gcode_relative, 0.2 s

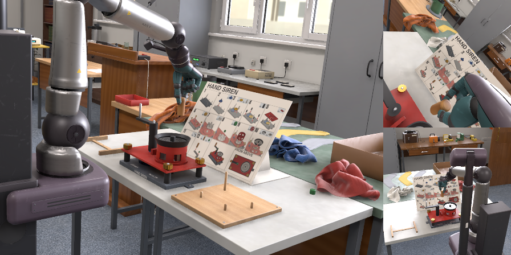R 502 106 229, 0 0 -100, 92 39 0, 9, tips 16 29 124, 16 61 126, 6 45 62, -10 43 56, -22 42 51. Base. Camera -405 -1067 489, 61 75 -23, 78 -61 8

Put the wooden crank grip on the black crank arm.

G91 G1 X-18.4 Y41.0 Z15.5 A0.2 B0.3 C4.8 S0.0
